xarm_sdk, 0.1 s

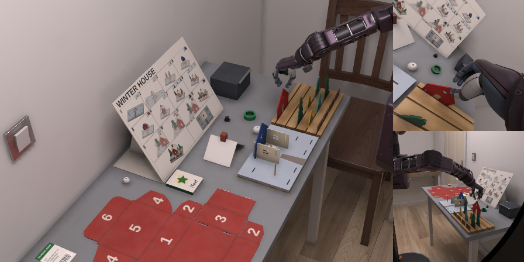R 580 -143 135, 6 2 -100, 95 29 7, 14, tips 13 26 104, 20 52 105, 5 53 105, -8 34 56, -18 32 50. Base. Camera -381 1155 1242, 57 -53 -63, -71 -71 -5
arm.set_servo_cartesian([580.0, -143.0, 135.4, 176.2, 0.1, 107.1])
arm.set_gripper_position(151)
arm.move_thumb(12.7, 25.6, 104.5)
arm.move_index(19.7, 52.5, 105.1)
arm.move_middle(4.9, 52.5, 105.3)
arm.move_ring(-8.4, 33.7, 55.6)
arm.move_little(-17.9, 32.5, 50.2)
base.move(0.0, 0.0, 0.0)

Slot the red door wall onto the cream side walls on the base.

arm.set_servo_cartesian([579.3, -142.8, 132.8, 176.2, 0.1, 107.1])
arm.move_thumb(12.9, 25.4, 104.6)
arm.move_index(19.7, 52.4, 105.1)
arm.move_middle(4.9, 52.6, 105.3)
arm.move_ring(-8.6, 33.7, 55.3)
arm.move_little(-17.7, 32.5, 50.3)
